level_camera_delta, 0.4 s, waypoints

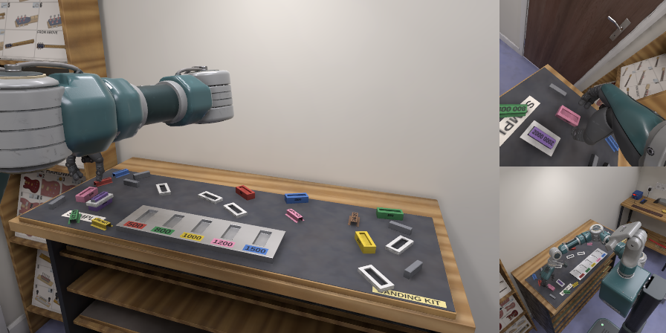R -426 380 913, 0 100 0, -97 0 24, 47, tips 15 16 124, 24 78 125, 6 78 125, -10 40 66, -22 39 60. Base. Camera 456, 0 36 93, 100 -1 0

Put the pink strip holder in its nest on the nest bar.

R496510500500497500501t500500500i500500500r500500500l500500500 B500500500
